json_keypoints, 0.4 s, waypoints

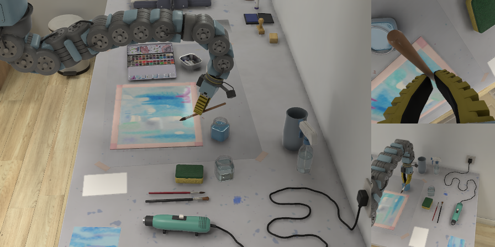R 723 -15 151, -36 -2 -93, -38 -91 17, 6. Base. Camera 636 -1611 1273, 2 81 -59, 100 -3 -1
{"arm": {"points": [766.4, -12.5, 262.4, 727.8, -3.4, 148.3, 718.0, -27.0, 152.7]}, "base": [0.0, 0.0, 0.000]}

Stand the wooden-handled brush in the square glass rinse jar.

{"arm": {"points": [795.1, 3.7, 295.9, 782.2, 3.0, 175.9, 769.0, -18.4, 180.2]}}
